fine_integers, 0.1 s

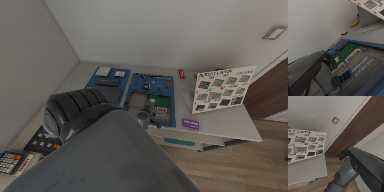R 581 -242 430, 0 0 -100, 100 0 0, 96, tips 17 -13 122, 29 106 123, 6 107 125, -18 107 121. L 341 253 43, 20 14 -97, -83 -51 -24, 12, tips 17 -26 108, 26 -65 109, 6 -44 75, -13 -40 67. Base. Head 48 55. Camera 99 53 661, 39 43 -82, 74 -68 0
58132,-24156,42978,-22201,-22217,-5,9600,1685,-1271,12193,2906,10597,12349,560,10701,12461,-1797,10680,12108,34126,25347,4346,-25452,14212,-1532,1235,1728,-2560,10757,2557,-6467,10904,560,-4424,7486,-1313,-4048,6654,0,0,0,8291,9545

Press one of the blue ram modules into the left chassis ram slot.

58155,-24166,42964,-22205,-22217,0,9600,1682,-1267,12195,2905,10593,12351,560,10697,12462,-1797,10676,12109,33713,24797,4322,-24045,17411,-1659,1012,1720,-2703,10754,2578,-6288,10908,560,-4426,7497,-1317,-4048,6665,2,2,0,8280,9541
